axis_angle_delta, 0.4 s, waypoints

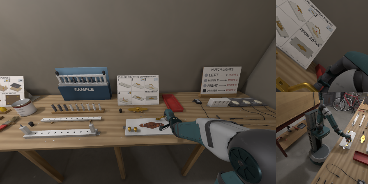R 571 84 920, 51 8 -86, 85 9 52, 5, tips 15 36 124, 21 56 125, 4 56 125. Base. Head 12 31. Camera 28 191 1451, 84 17 -52, 20 -98 0

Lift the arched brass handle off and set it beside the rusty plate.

position: 0.0 -0.3 -1.4; rotation: -0.54 -0.06 -0.84 0.3; gripper: 0.0; thumb: 0.1 1.2 -0.4; index: -0.1 -0.9 -0.3; middle: 0.0 -0.3 -0.1
base: 0.0 0.0 0.0
head: 0.0 0.1
